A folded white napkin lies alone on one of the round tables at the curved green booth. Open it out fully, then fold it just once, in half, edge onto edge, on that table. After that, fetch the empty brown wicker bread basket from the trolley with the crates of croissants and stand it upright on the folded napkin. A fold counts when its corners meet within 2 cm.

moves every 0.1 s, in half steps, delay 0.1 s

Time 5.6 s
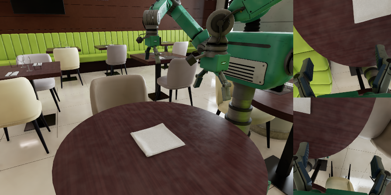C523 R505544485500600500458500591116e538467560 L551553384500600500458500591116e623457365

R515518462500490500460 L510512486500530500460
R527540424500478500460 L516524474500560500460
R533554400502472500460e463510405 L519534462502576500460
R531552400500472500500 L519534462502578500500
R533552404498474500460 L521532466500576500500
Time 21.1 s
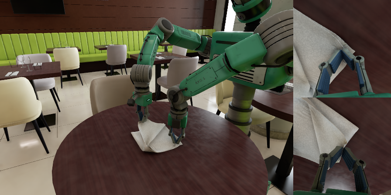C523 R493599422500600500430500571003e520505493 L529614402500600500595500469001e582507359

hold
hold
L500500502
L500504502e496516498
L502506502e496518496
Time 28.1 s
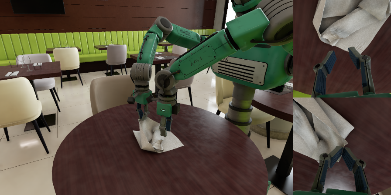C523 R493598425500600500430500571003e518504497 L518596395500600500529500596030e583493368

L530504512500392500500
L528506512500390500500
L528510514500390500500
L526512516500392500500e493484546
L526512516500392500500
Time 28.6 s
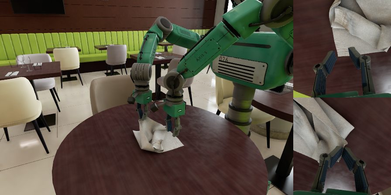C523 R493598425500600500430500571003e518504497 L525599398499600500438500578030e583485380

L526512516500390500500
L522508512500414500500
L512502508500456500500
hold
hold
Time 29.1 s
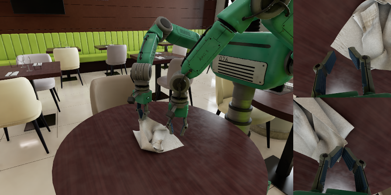C523 R493598426500600500430500571003e518504497 L529601400500600500405500531030e583482390

hold
L520526500500504500496
L534554497500506500500
L530560498500506500500
L512540498
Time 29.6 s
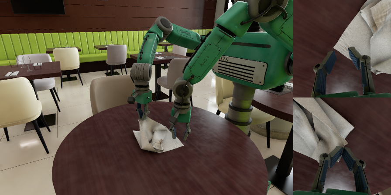C523 R493598426500600500430500571003e518504497 L533610400500600500406500534030e580485390

L504524500
L502516500
hold
hold
hold
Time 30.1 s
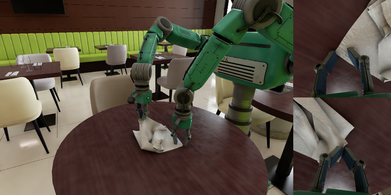C523 R493598426500600500430500571003e518504497 L533614400499600500406500534026e579488391

L502500500500500500490
L502500500500500500490
L502500500500500500490
hold
L504500500500500498490
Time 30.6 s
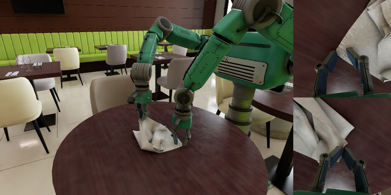C523 R493598426500600500430500571003e518504497 L533614400499600500406499534016e579488391

L504500500500500498492
L504500500500500500494
hold
L504498500500500500495
hold
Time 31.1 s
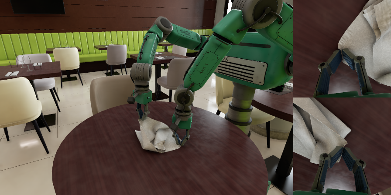C523 R493598426500600500430500571003e518504497 L533614400499600500406499534003e579488391

hold
hold
hold
hold
R518462518500490500500 L512456498500524500500
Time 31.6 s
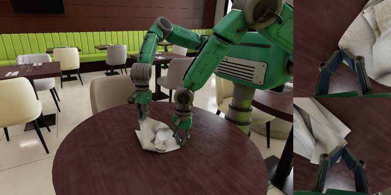C523 R493598426500600500430500571003e518504497 L533614400500600500406500534003e579488390

R533426536500480500500 L524414496500550500500e543446457
R541404545500476500500 L532386496500562500500e559432445
R545406545500476500500 L534388495500564500500
R541410543500476498500e509446560 L530392494500564498500
R541410543502474498500e509454560 L530392494500564498500
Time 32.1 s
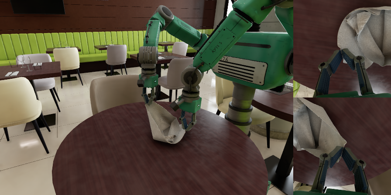C523 R502578436499600499417500556003e521487511 L540590398499600500434499575003e594472380

R545412545502474500500e513456560 L534392497500562498500
R551410547500474500500e517454562 L540394499500560500500
R555412549500476500500e521456562 L544396501500560500500
R555414551502476498500e523460562 L546398503500560498500
R559418551502476498500e523466560 L548402505500558498500
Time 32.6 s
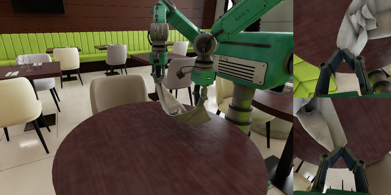C523 R514556448499600500407499537003e526474528 L550563398499600500483500599003e613461367

R561420551502478498500e525468562 L552404507500554498500
R565420551500478500500e527472560 L556406509500554500500
R565422553502478500500e529474560 L556406511500554500500
R565422553502478500500e529478558 L556408511500554498500
R565424551502478498500e529482556 L556410511500552498500
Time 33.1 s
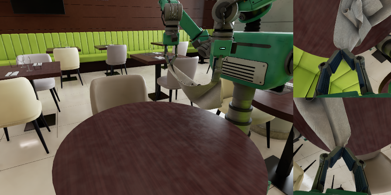C523 R530537461499600500402499518003e534466544 L563539400499600500531500595003e632457358

R565424551500478498500e529486556 L556410511500552498500
R563428549502480498500e527488550 L552414509500550498500
R541452533502488500500 L534444507500532498500
R516480514 L514478504
hold
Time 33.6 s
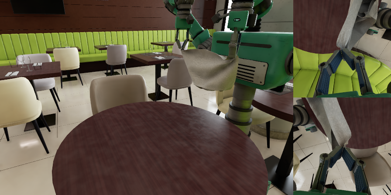C523 R542523470499600500400499505003e540463555 L574523402499600500560500580003e642458353

hold
hold
hold
hold
R502496500500498500500 L502498502
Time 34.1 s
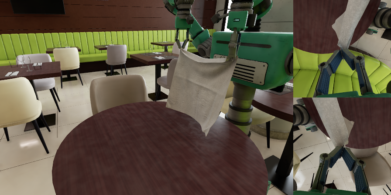C523 R541523470500600500400500505003e540463555 L573523402500600500560500580003e642458353

hold
hold
hold
hold
hold
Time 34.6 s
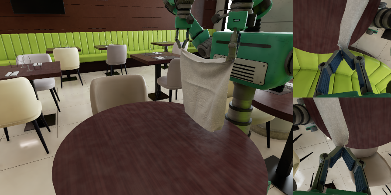C523 R541523470500600500400500504003e540463555 L573523402500600500560500580003e642458353

hold
hold
hold
hold
hold
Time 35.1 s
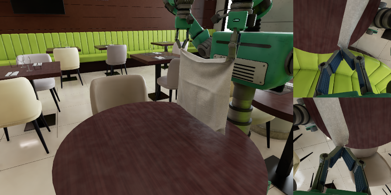C523 R541523470500600500400500504003e540463555 L573523402500600500560500580003e642458353

hold
hold
hold
hold
hold
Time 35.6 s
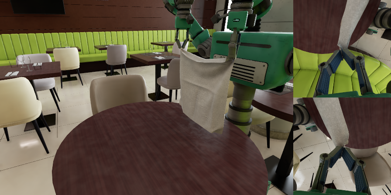C523 R541523470500600500400500504003e540463555 L573523402500600500560500580003e642458353

hold
hold
hold
hold
hold
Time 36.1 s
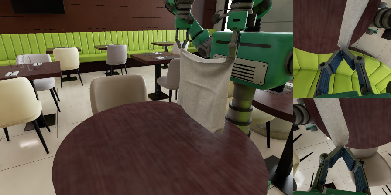C523 R541523470500600500400500504003e540463555 L573523402500600500560500580003e642458353

hold
hold
hold
hold
hold
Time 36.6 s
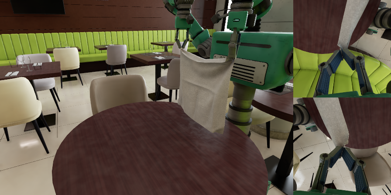C523 R541523470500600500400500504003e540463555 L573523402500600500560500580003e642458353

hold
hold
hold
hold
hold
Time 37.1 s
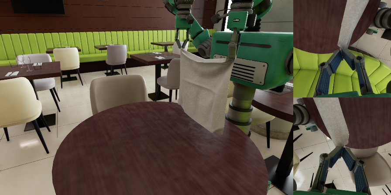C523 R541523470500600500400500504003e540463555 L573523402500600500560500580003e642458353

hold
hold
R480536490500502500500 L480536492
R458572481500504500500 L458572481496498502500
R438588471500506498500 L438588469494494502500
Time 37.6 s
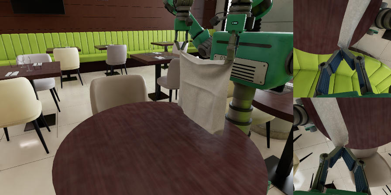C523 R538530468500600501400500506003e537465552 L569531401500600499560501580003e637459353

R430578467498508500500e455534461 L427578465494492504500e434520503
R429572465498508502500e455536457 L428572467492492506500e430524505
R427570465498508502500e457536453 L428570467490492506500e430524511
R425572465498510502500e461538451 L428572467490490506500e430526515
R425572465498510502500e461542451 L425572465492490506500
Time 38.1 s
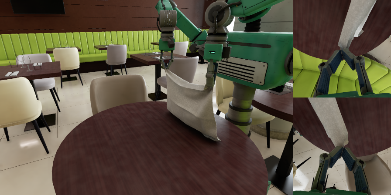C523 R518551459500600500401500513003e527474541 L550551392498600493553508584003e619464356

R427572465498508502500e463546449 L425572465492492508500
R427570463500508502500e465548447 L427572465492492508500
R425572463500510502500 L427572465492492506500
R425572463498510500500 L425570465492490506500
R425572465498510502500 L425570465490490506500
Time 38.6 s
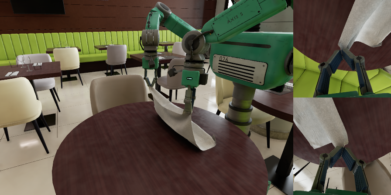C523 R499570450501600501402501521003e518486527 L531570383494599486546515587003e602475360

R425572465498510502500 L425572465490490506500
R425570465498508502500e475574444 L425572465490492506500e432570517
R425572465498508502500e475582442 L425572463492492508500
R425572463500510502500e483584438 L425572463492492508500
R427572463500510502500e489590432 L425570465492490506500
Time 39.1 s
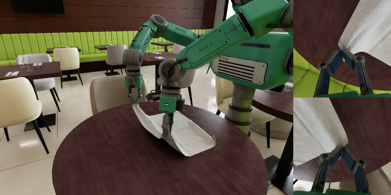C523 R479590441501600501404500528003e512504513 L511590374492597478539523589003e586492365

R427570465498510502500 L427570465490490506500
R430568467498508502500 L432566467492492506500
R456540479498506502500 L456540479494494506500
R486512490
L502492500
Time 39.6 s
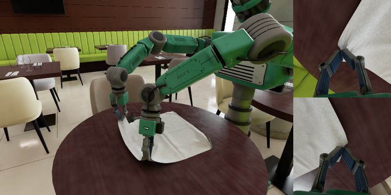C523 R465604435500600500406500534003e512521501 L497604367490596473532529590003e576508370

R504492502 L504492502
hold
hold
R504496500500500500540 L502496500500500500540
R504496502500500500540 L504496502500500500540
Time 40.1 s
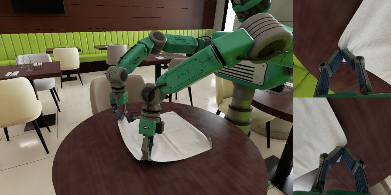C523 R465603435500600500406500534003e512520501 L498603368490596473532529590003e576508370

R504496502500500500540 L504496500500500500540
R502496502500500500540 L502498500500500500540
R502496500500500500537 L502496500500500500540
L504496502500500500540
L502496502500500500519
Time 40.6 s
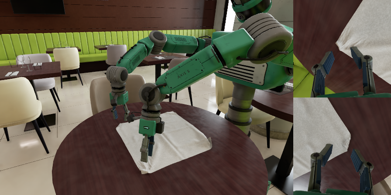C523 R465603435500600500406500534054e512521501 L498603368490596473532529590054e576508370

R504496502 L502496500
hold
hold
hold
hold
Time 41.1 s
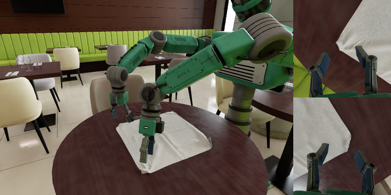C523 R466603435500600500406500534058e512520501 L498603368490596473532529590058e576508370

hold
L502496498
hold
hold
hold
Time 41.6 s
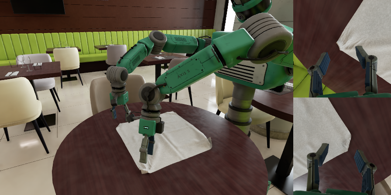C523 R466603435500600500406500534058e512520501 L498603367490596473532529590058e576508370

R512502498500498500460 L502504496510498498477
R520510496500494500460 L502510490520494494500
R524514494500492502460 L502514484526492492500
R524514494500492502500 L502514486528492492500
R524512496500492500460 L502512488528492494500
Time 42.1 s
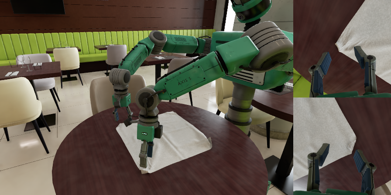C523 R469606434499600500404500529036e512520501 L497606365497599488529512595035e577516365

R524510496500492500465 L502510488526494494500
R516506498500494500500 L502506492516496496500
hold
hold
hold
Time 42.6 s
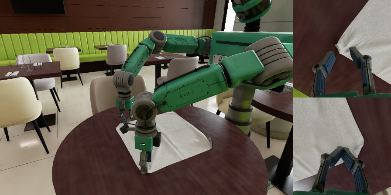C523 R472608433500600500403500525000e513520501 L497608363500600501526499597035e577522362

hold
hold
R480498508500502500536 L500498506500490500500
R456498513500504500500 L498498510500480500500
R452500515 L498500512500484500500
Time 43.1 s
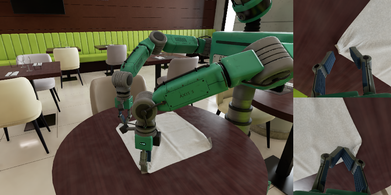C523 R468608434500600500404500527001e512523500 L497608364500600500520500598035e576522363

R462500513 L502500510
R480500510 L506500508
R492504506 L506502508
R498512502 L504504508
R498516502 L504506506
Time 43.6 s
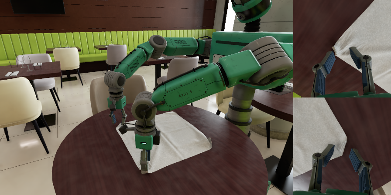C523 R462610436500600500404500527036e513527499 L497610366500600500517500599035e576522364

R498512502 L504506504
R496506504 L504506504
R492500504 L504506506
R488496506 L502506506
R488492506 L504508506
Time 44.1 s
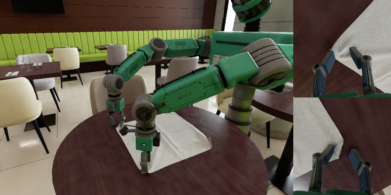C523 R459612436500600500404500527036e513530497 L497612367500600500517500599035e576523364

R486490508 L504506504
R484492508 L504506504
R484494508 L502506502
R488500506 L504504502
R492502506 L504504502
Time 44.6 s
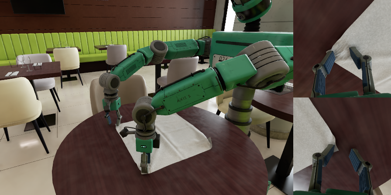C523 R455611437500600500404500527036e514534495 L497614368500600500517500599035e575525365

R498502504
hold
hold
hold
hold
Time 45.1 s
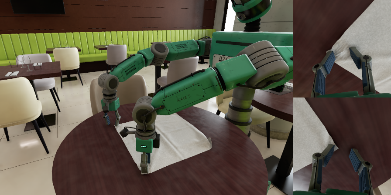C523 R454612438500600500404500527036e515535494 L497614368500600500517500599035e575525365

hold
hold
hold
R506502502 L504504496500500500523
R508508502 L502506490
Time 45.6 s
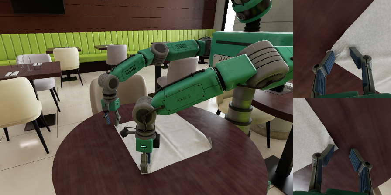C523 R454612438500600500404500527036e515535494 L497614367500600500517500599035e575525365

R510510502 L502506484
R508508502 L502506484
L504506488
hold
hold
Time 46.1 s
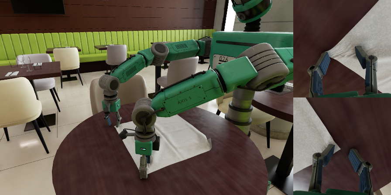C523 R455614437500600500404500527035e515536494 L496614365500600500517500599058e575526365

R502502502 L504502498
R502486502 L504484498
R506466502 L504462498e504490494
R520442500 L504440506
R534434495e490450524 L506434516
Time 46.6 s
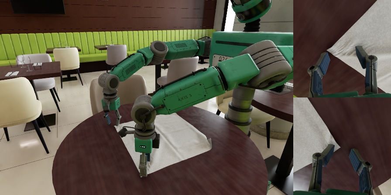C523 R456609437500600500404500527036e514530496 L496608365500600500517500599058e577522363

R528454496 L506454514
R514482500
hold
hold
R530466516500486500500 L530466510500520500477
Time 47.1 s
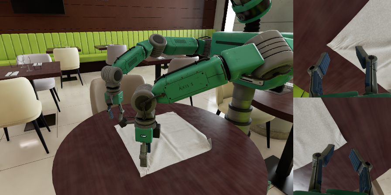C523 R459603436500600500404500527036e513525499 L497603366500600500517500599058e577518363

R556434529500472500500 L556436517500540500500
R573414539500464502500 L570416519500550500500
R577418539500462500500 L572420521500550500500
R573424537500460498500e501440566 L570426519500552498500
R573428537500460498500 L572428521502552498500e553448463
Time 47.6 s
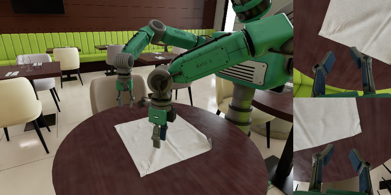C523 R475586445499600500400499498036e512503517 L512586371499600500554501584035e589498353

R579432541500458498500 L576432521502556498500e555456461
R583434543500458500500 L580436523500558498500e557462463
R583436543500456500500 L582440523500558498500
R579444541502458498500 L576444521500556498500
R550464527502472498500 L550464513500536500500
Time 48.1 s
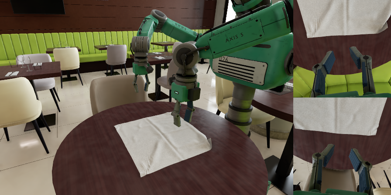C523 R495571455499600499407499462036e516490534 L532571376500600500588500548035e605486344

R522484510 L520486506
L502500500502502498500
hold
hold
hold
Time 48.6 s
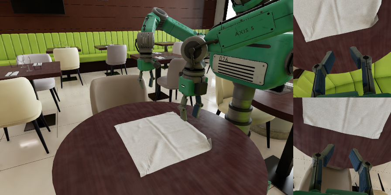C523 R497569456500600500409500458036e516489536 L534569377500600501591500542035e607485343

L502496502
R500498500
L500496502
hold
hold
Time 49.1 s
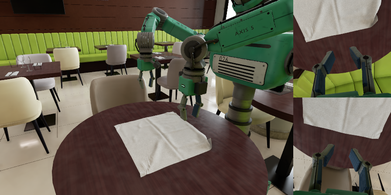C523 R497569456500600500409500458036e516489535 L534569377500600501591500542035e607485344

hold
L516520520500516500511
L531544538500532500500
L537558547500538500500
L535554547500538500500e480524500
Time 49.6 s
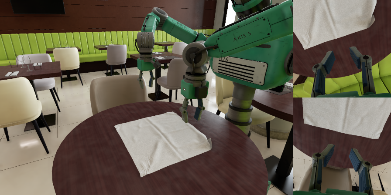C523 R497569456500600500409500458036e516489535 L538577383500600500597500526045e605487344

L535554547500538500500e478526500
L537554545500540500500e476526502
L537554545500540500500e474524506
L535554545500538500500e472526510
L533550542500538500500
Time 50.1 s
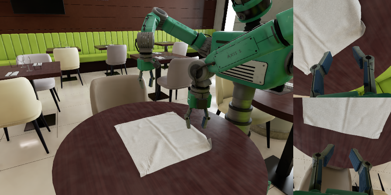C523 R497569456500600500409500458036e516489535 L547591394501600500600499491046e600492345

R500496500 L529548536500538500500
L524550526500524502500
L522554516
L520548506e484530498
L524538498502500500500e492528492
